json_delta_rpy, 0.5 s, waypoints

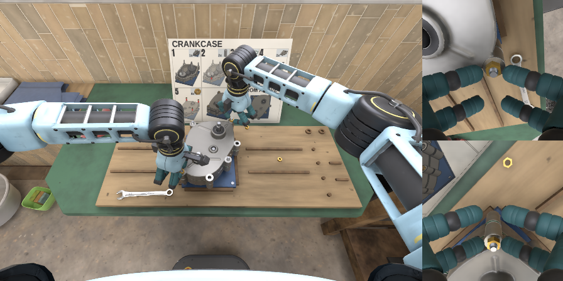R 568 -82 101, 6 -6 -100, -69 -72 0, 16, tips 19 -16 109, 19 16 109, -19 16 109, -19 -16 109. L 369 101 103, 2 8 -100, -96 29 0, 16, tips 19 16 109, 19 -16 108, -19 -16 109, -19 17 109. Base. Head 0 55. Camera 127 1 606, 57 0 -82, 0 -100 0

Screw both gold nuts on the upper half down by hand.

{"right": {"position": {"x": 0.1, "y": 0.3, "z": 21.0}, "rotation": {"roll": -0.1, "pitch": -0.1, "yaw": 0.1}, "grip": 0.18, "thumb": {"thumb_x": 0.0, "thumb_y": -1.1, "thumb_z": -0.1}, "index": {"index_x": 0.0, "index_y": 2.5, "index_z": 0.0}, "middle": {"middle_x": 0.0, "middle_y": 1.8, "middle_z": 0.4}, "ring": {"ring_x": 0.0, "ring_y": -0.6, "ring_z": 0.2}}, "left": {"position": {"x": 0.0, "y": 0.4, "z": 18.6}, "rotation": {"roll": 0.1, "pitch": 0.1, "yaw": 0.3}, "grip": 0.17, "thumb": {"thumb_x": 0.0, "thumb_y": 1.1, "thumb_z": 0.1}, "index": {"index_x": 0.0, "index_y": -1.7, "index_z": 1.1}, "middle": {"middle_x": 0.0, "middle_y": -1.1, "middle_z": 0.0}, "ring": {"ring_x": 0.0, "ring_y": 0.0, "ring_z": 1.0}}, "base": {"forward": 0.1, "left": -0.1, "turn_left": 0.0}, "head": {"pan": 0.1, "tilt": 0.0}}
